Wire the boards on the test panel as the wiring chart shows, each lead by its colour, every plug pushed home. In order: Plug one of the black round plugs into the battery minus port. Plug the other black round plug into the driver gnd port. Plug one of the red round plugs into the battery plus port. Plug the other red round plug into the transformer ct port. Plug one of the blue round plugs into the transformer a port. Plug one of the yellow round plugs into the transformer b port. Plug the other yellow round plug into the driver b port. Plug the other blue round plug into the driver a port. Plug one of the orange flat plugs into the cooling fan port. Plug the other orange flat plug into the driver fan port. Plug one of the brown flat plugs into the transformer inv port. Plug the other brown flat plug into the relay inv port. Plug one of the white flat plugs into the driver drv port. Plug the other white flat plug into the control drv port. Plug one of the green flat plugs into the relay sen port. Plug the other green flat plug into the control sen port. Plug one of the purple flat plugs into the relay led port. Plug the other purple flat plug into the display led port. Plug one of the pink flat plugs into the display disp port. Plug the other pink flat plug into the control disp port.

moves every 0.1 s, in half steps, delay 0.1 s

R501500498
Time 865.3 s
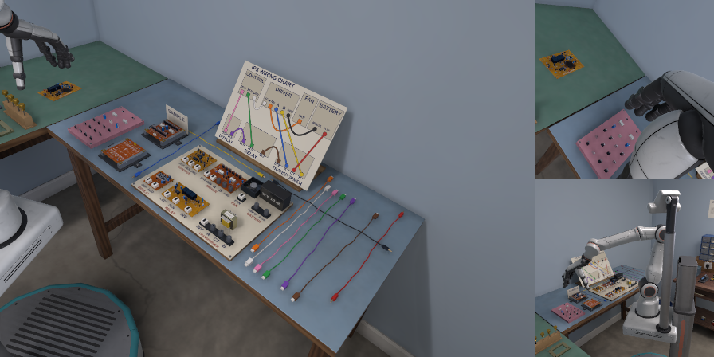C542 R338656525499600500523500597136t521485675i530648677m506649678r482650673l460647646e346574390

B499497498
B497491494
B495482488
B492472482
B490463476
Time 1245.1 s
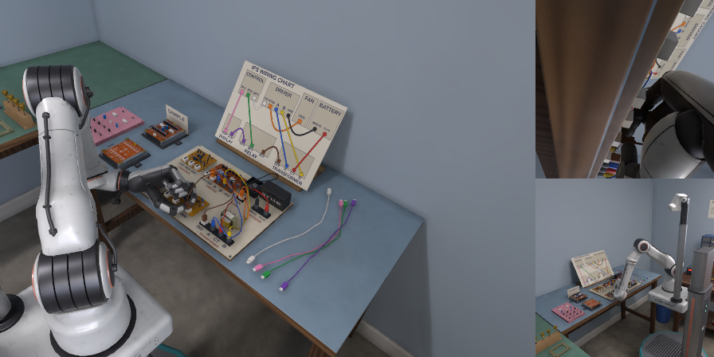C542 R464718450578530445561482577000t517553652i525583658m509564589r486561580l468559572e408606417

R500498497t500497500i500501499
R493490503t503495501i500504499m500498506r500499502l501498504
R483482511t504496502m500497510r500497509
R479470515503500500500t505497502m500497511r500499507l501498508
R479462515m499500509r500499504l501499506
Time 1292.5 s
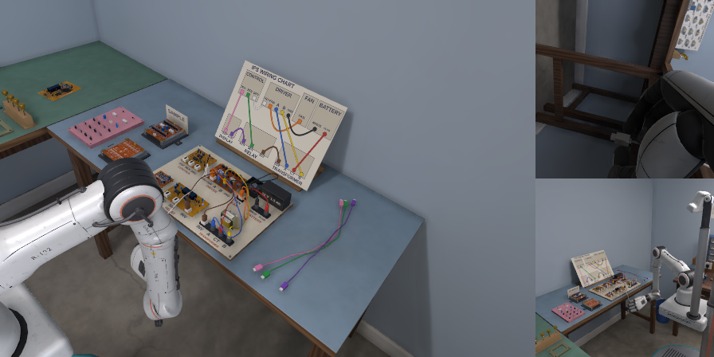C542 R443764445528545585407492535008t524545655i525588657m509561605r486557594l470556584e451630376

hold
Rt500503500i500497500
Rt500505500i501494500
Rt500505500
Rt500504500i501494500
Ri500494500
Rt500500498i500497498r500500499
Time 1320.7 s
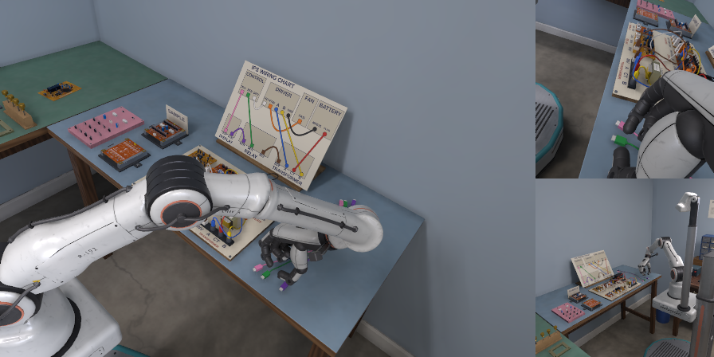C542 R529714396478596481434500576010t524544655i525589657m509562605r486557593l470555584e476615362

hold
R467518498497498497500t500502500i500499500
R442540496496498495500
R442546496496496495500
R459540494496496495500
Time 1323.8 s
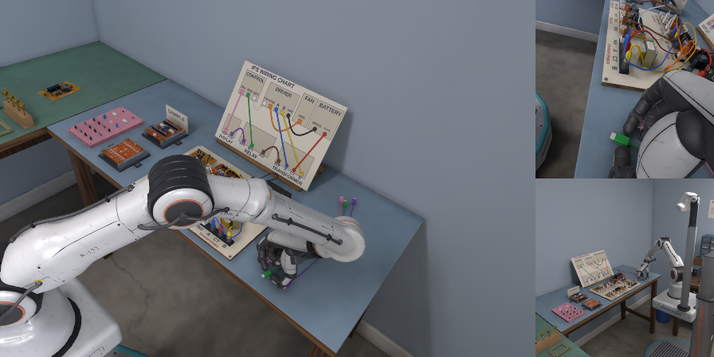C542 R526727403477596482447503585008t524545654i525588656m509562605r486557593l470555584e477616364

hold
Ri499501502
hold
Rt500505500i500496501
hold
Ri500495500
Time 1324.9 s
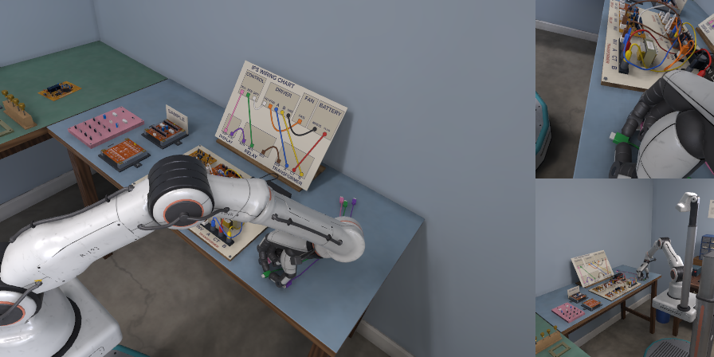C542 R526728403478596482447503585001t525550654i526582655m509562605r486557593l470555584e477616364

Rt501512495i502488495
R499502498t501511496i502490496m500500495r500500496l501501496
R499504498t501511496i502489496m500500495r500500496l501501496
Ri502489495r500501496
Rm500500496r500501496l500501497
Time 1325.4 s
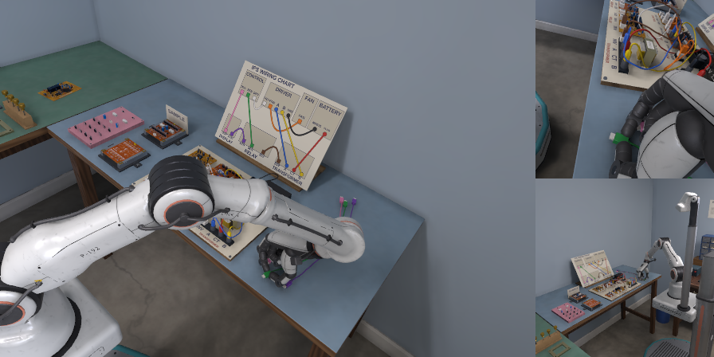C542 R526728403477596483447503585000t525551653i526580655m509562597r486557587l470557578e477616364

Rm500500496r500501496l500501497
hold
Rt501511495m500500496r499501496l500501497
hold
Rm500501497r499502498l500501498
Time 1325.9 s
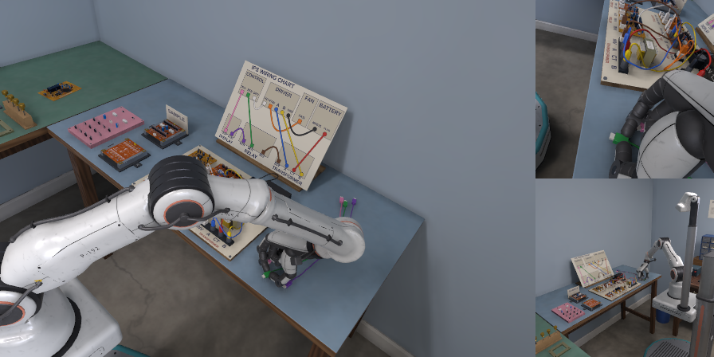C542 R526728403477596483447503585000t525551653i527580655m509562591r486558581l469559573e477616364

hold
R497492500m500502499r500502499
R496478498
R496458498t501510496i501491495m500501499r500502499
R497442500t501505498i500494497l500500499
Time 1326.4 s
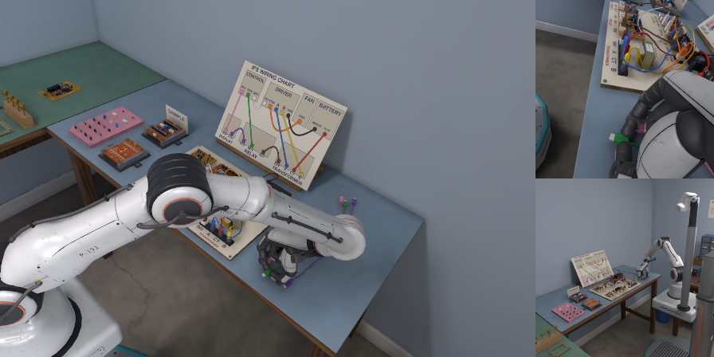C542 R526725403478596482446503584000t524552653i526581656m509564589r486560580l469559572e476615364

R498424504499502498500t501504499i500496498
R501410507499506498500i501495498
R503400510499514493500t501506498i501494497l501500500
R504402512500524487500t501508497i501493497
R506404513499530483500t502509496i502491496
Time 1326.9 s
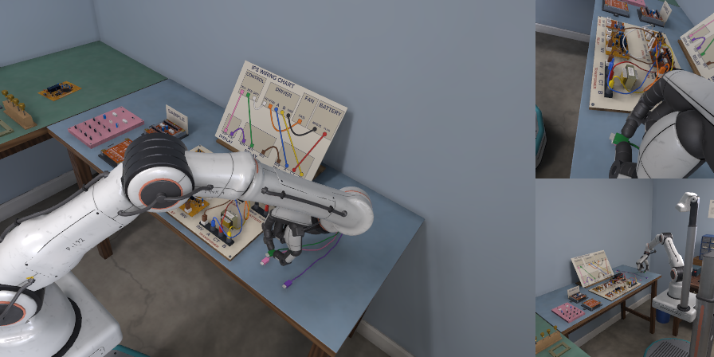C542 R527700405482597484456506590000t525551654i526581656m509564589r486562579l469559572e465600361

R508408516499532483500t502510496i502490495
R510406518500532482500t502511495i502489494
R510404518500534482500
R510406518499532480500t501513495i502488494
R511406520499532480500
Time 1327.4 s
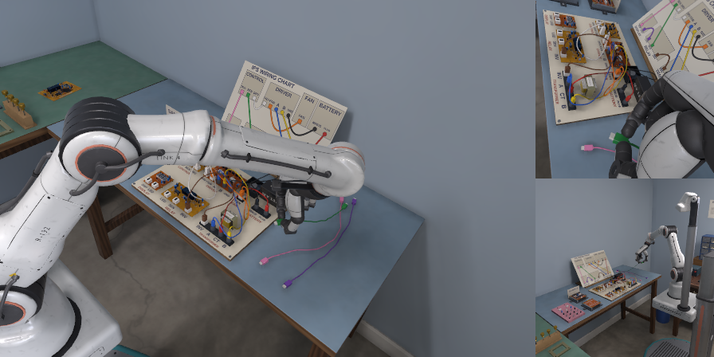C542 R531677409492599487484512598000t525552654i526580656m509564589r486562579l469559572e452588357

R510406518499532480500
R510406518499532480500
R508408519500532482500
R510410518500530482500
R508414516499528480500
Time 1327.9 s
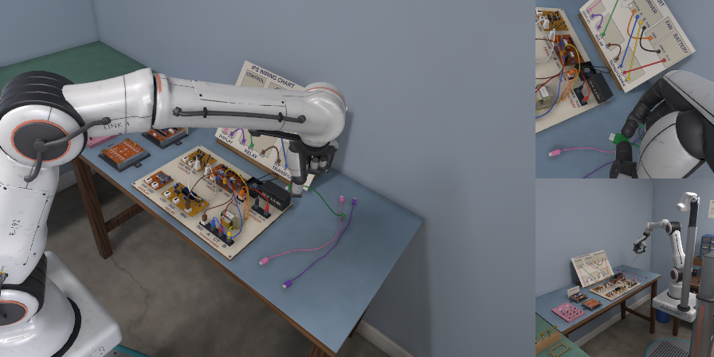C542 R535650415506599486520513597000t524552654i526581657m509564589r486562579l469559572e433578355

R508418516500528482500
R507428515500524484500
R507434512499522486500
R506444511499520486500
R506446511500518487500
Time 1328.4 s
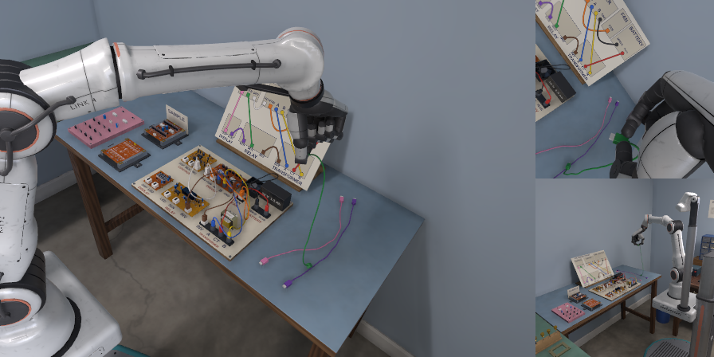C542 R538633419515597483541509591000t524552654i526581657m509564589r486562579l469559572e426575354

R504448512501516489500
R503450510500518490500
R505450509498518488500
R505448509498516488500
R503448510500516490500
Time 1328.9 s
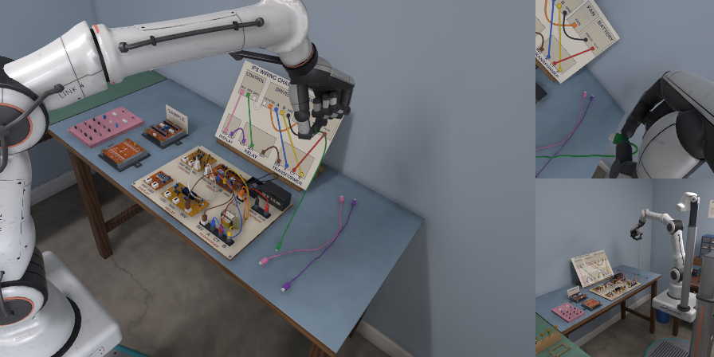C542 R540619422522595480557505582000t524552654i526581657m509564589r486562579l469559572e423574355

R506448511500518490500
R506448511500518487500
R506444511500520487500
R503450510500516490500
R501476504498508494500
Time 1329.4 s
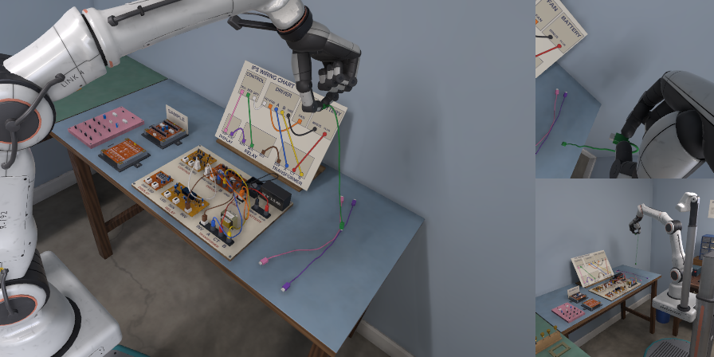C542 R542604425527593476571498571000t524552654i526581657m509564589r486562579l469559572e423575357

hold
Rt502508497i502490495
Rt501504498i501494497
hold
hold
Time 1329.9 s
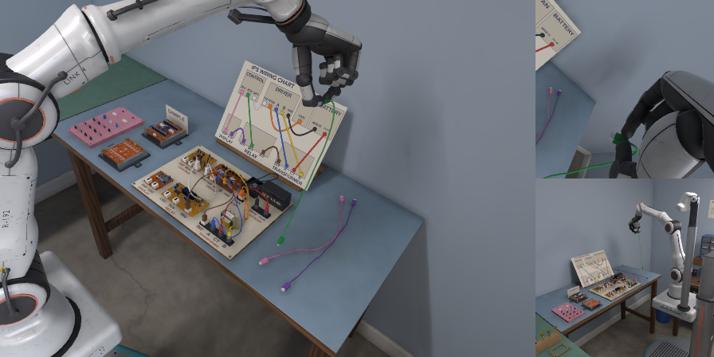C542 R542603425528592474572498569000t525552654i526581656m509564589r486562579l469559572e424575358

R496500498t501505498
hold
hold
hold
hold
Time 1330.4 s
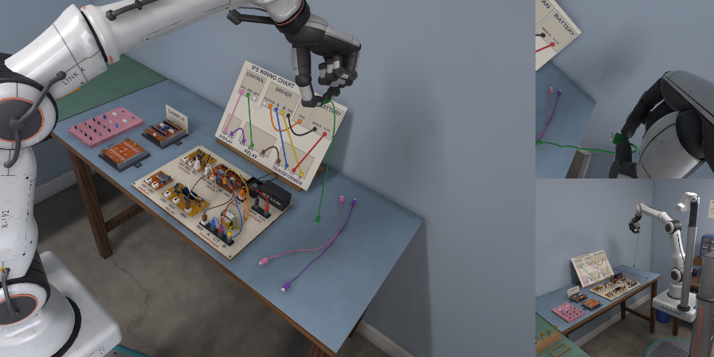C542 R542603425528592474572498569000t525551654i526581656m509564589r486562579l469559572e424575358

hold
hold
hold
hold
hold
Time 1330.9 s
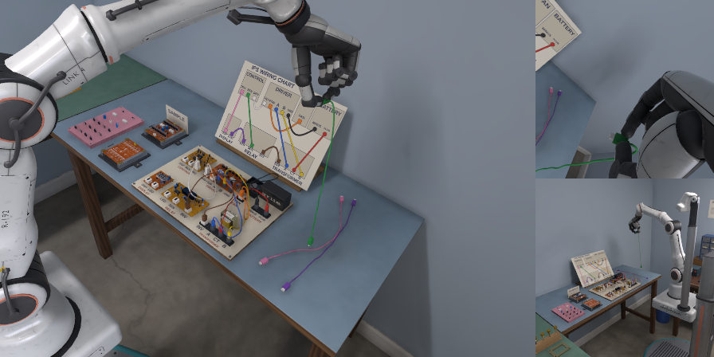C542 R542603425528592474572498569000t525551654i526581656m509564589r486562579l469559572e424575358

hold
hold
hold
hold
hold
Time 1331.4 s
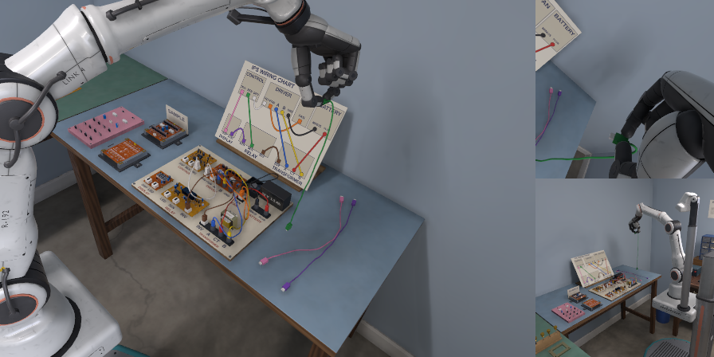C542 R542603425528592474572498569000t525551654i526581656m509564589r486562579l469559572e424575358

hold
hold
hold
hold
hold
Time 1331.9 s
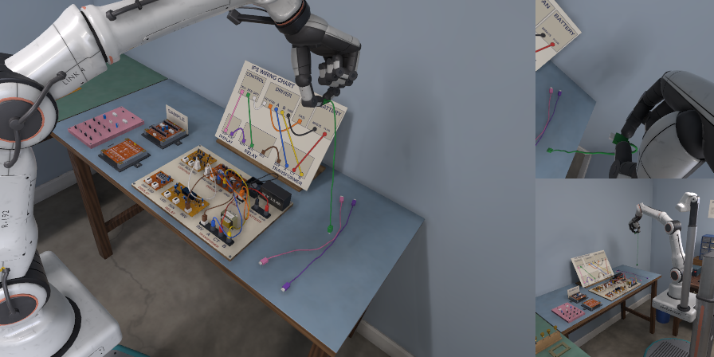C542 R542603425528592474572498569000t525551654i526581656m509564589r486562579l469559572e424575358

hold
hold
hold
hold
hold
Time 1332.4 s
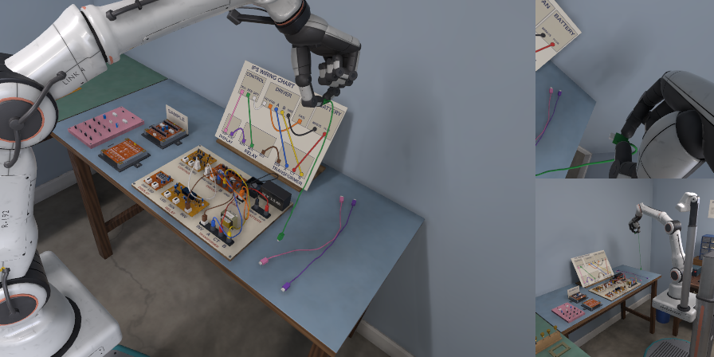C542 R542603425528592474572498569000t525551654i526581656m509564589r486562579l469559572e424575358

hold
hold
hold
hold
hold
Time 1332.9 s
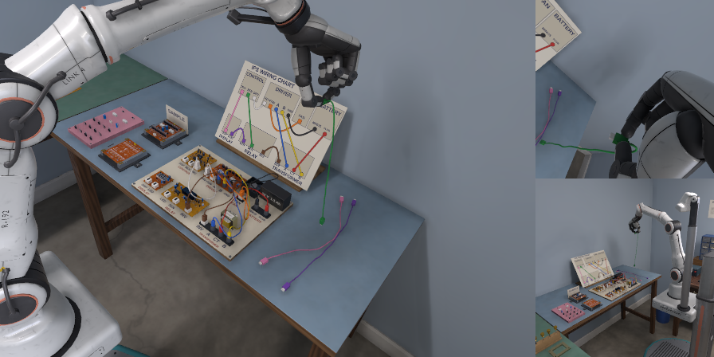C542 R542603425528592474572498569000t525551654i526581656m509564589r486562579l469559572e424575358

hold
hold
hold
hold
hold
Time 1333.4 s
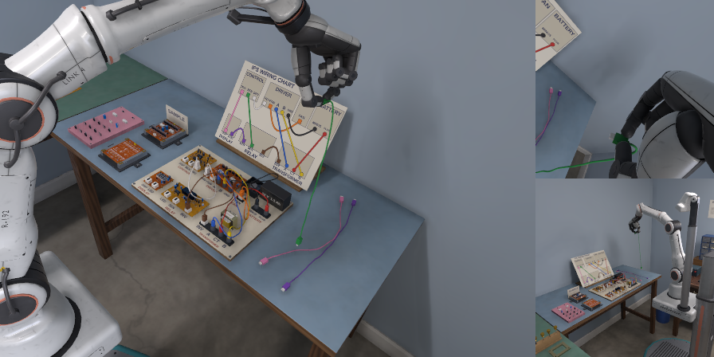C542 R542603425528592474572498569000t525551654i526581656m509564589r486562579l469559572e424575358

hold
hold
hold
hold
hold
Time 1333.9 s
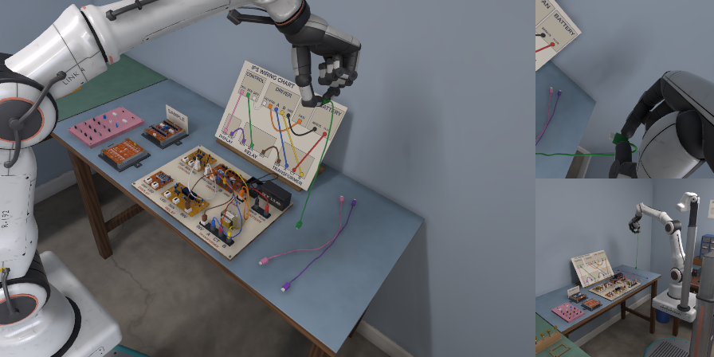C542 R542603425528592474572498569000t525551654i526581656m509564589r486562579l469559572e424575358

hold
hold
hold
hold
hold
